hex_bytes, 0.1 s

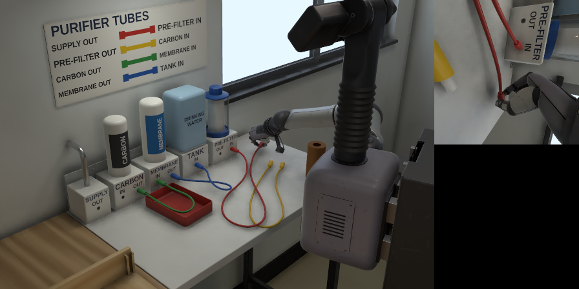R 148 739 1596, 19 77 60, -95 0 30, 2, tips 13 28 104, 13 49 106, 5 37 53, -8 35 48. Base. Camera 767, 0 42 91, 100 1 0

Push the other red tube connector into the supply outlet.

8128216E57E18017DBFFF8007D981A80182781A800800800800800800800800800
